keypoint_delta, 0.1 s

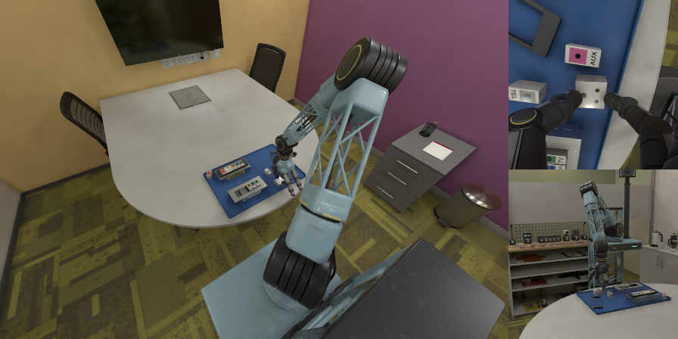R 152 850 690, 0 100 0, 62 0 -78, 29, tips 0 -27 176, 30 125 156, 0 25 178, -30 124 157. Camera 1656, 0 75 67, 100 0 0

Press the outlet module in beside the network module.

R500501500503499496497499504t500504500i500501500m500496500r500500500
